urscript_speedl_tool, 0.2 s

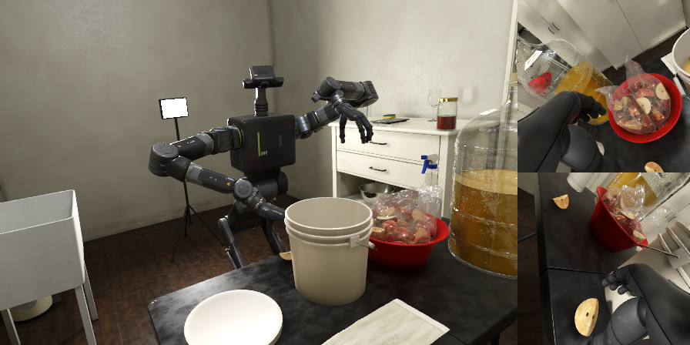R 51 514 1053, 16 98 -15, 97 -18 -16, 83, tips 15 0 125, 21 96 126, 4 99 125, -12 99 122, -28 99 105. L 334 203 1177, 5 100 -4, -66 6 75, 76, tips 15 -4 126, 21 -94 126, 4 -97 125, -12 -99 122, -28 -99 105. Camera 595, -2 25 97, 100 8 0

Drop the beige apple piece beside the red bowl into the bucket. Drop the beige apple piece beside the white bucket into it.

speedl(in_tool([-0.016, 0.008, 0.030, -0.07, -0.01, 0.02]), a=5) # right
rq_move(55) # right
set_thumb([0.000, -0.050, -0.008]) # right
set_index([0.000, 0.024, -0.009]) # right
set_middle([0.000, 0.005, 0.000]) # right
set_ring([0.000, 0.000, 0.000]) # right
set_little([0.000, 0.000, 0.000]) # right
speedl(in_tool([-0.042, 0.027, 0.229, 0.11, -0.05, -0.41]), a=5) # left
rq_move(25) # left
set_thumb([0.000, 0.094, -0.010]) # left
set_index([0.000, -0.046, -0.007]) # left
set_middle([0.000, -0.020, -0.003]) # left
set_ring([0.000, 0.000, 0.000]) # left
set_little([0.000, 0.000, 0.000]) # left
